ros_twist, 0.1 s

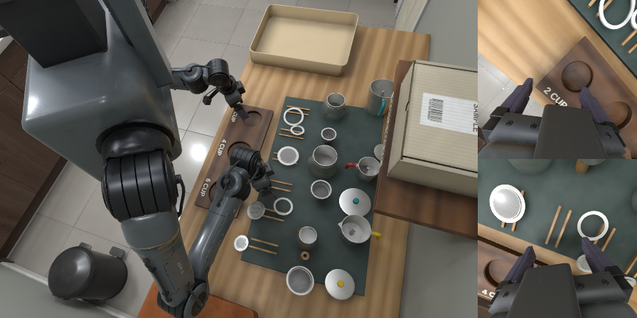R 274 -117 58, 24 0 -97, 0 -100 0, 94. L 274 213 60, 25 1 -97, 1 -100 -1, 94. Base. Camera 205 -472 970, 0 46 -89, 96 -26 -13

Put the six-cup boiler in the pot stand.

right_twist: {linear: {x: 0.000, y: 0.000, z: 0.000}, angular: {x: 0.00, y: 0.00, z: 0.00}}
right_gripper: {position: 0.094}
left_twist: {linear: {x: 0.000, y: 0.000, z: 0.000}, angular: {x: 0.00, y: 0.00, z: 0.00}}
left_gripper: {position: 0.094}
cmd_vel: {linear: {x: 0.082, y: -0.168}, angular: {z: 0.20}}
